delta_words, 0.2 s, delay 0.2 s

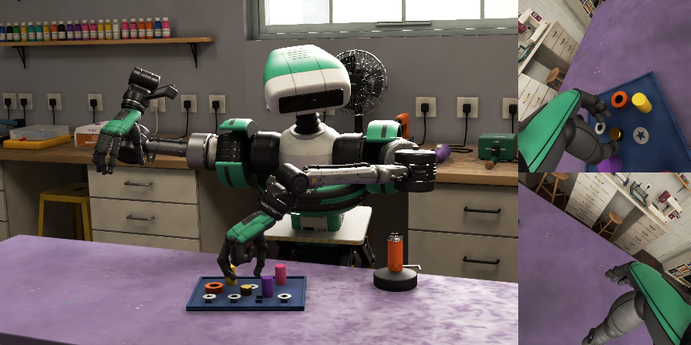R -335 340 1885, 0 100 0, -55 0 -84, 96, tips 15 -12 123, 21 106 124, 4 106 125, -13 107 122, -28 104 102. L -48 526 1599, 0 100 0, 98 0 21, 38, tips 15 -21 124, 24 -73 126, 6 -73 125, -10 -40 66, -21 -39 60. Base. Camera 1401, -1 19 98, 100 3 0

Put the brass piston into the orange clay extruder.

R right 0 L right 1 down 29 near 2 open 1t500500500r500500500l500501500 B500500500
